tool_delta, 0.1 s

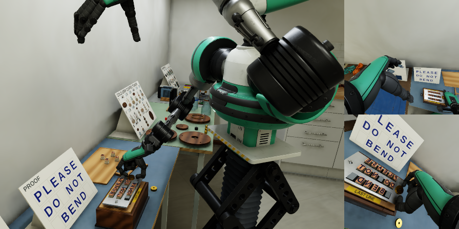R -120 527 837, -1 100 -1, -98 -1 21, 18, tips 16 24 107, 17 68 108, 6 45 64, -10 42 57, -22 42 51. L -134 16 583, -12 94 33, 94 0 34, 96, tips 15 12 123, 21 -106 124, 4 -106 125, -13 -107 122, -28 -104 102. Base. Camera 611, 2 31 95, 100 -6 0

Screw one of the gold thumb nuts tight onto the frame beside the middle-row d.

R498501500500500495501t501501499i500503500m500498507r500498506l501499504 L500500500 B500500500
